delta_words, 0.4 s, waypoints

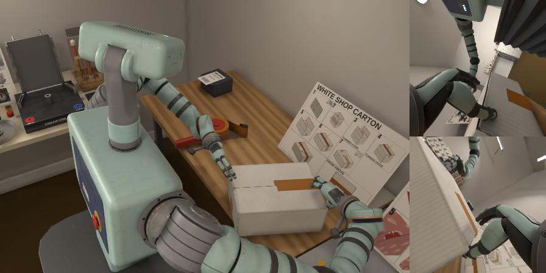R 355 875 774, -5 81 59, -45 -54 71, 62, tips 8 1 104, 18 75 105, 3 75 105. L 78 873 859, 52 71 -48, -10 61 79, 63, tips 17 -1 104, 18 -76 106, 4 -77 106. Base. Camera 997, 0 64 77, 100 0 0

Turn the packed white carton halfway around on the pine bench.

R left 56 down 1 near 60 tipnear 2 ccw 10 tipleft 2 close 2t508503500i500500500m500500500 L right 51 down 1 away 60 tipaway 1 ccw 6 tipright 4 close 2t493498500i500501500m500500500 B500500500
